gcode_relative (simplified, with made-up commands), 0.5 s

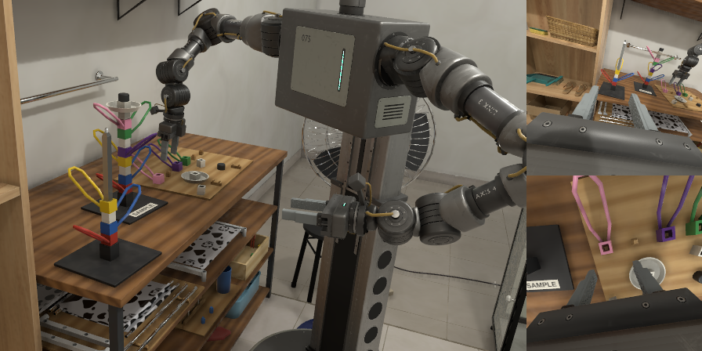R 260 -578 118, 5 -10 -99, -80 -61 2, 64. L 379 236 267, 57 -82 -8, -82 -57 0, 54. Base. Camera 1026 981 703, -57 -75 -35, -81 58 8

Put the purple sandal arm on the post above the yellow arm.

T1 G91 G1 X-25.8 Y-112.2 Z-5.3 A8.3 B5.4 C0.3 S63.9
